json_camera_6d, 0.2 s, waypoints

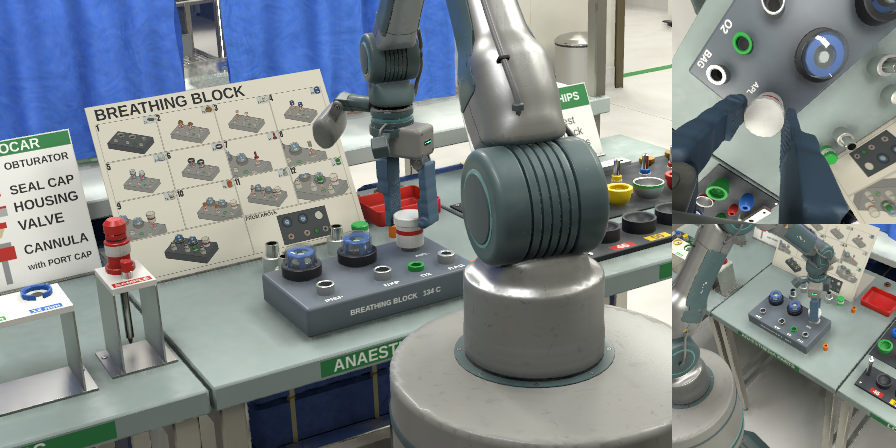R 93 -11 1719, 6 94 33, -82 -14 55, 46. Base. Camera 673, -6 -94 -34
{"arm": {"position": [0.093, -0.011, 1.719], "rotation": [-0.568, 0.304, -0.764, -0.821, -0.143, 0.553], "gripper": 0.046}, "base": [0.000, 0.000, 0.000]}

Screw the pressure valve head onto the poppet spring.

{"arm": {"position": [0.102, -0.013, 1.726], "rotation": [-0.898, 0.201, -0.391, -0.435, -0.277, 0.857], "gripper": 0.043}, "base": [0.000, 0.000, 0.000]}
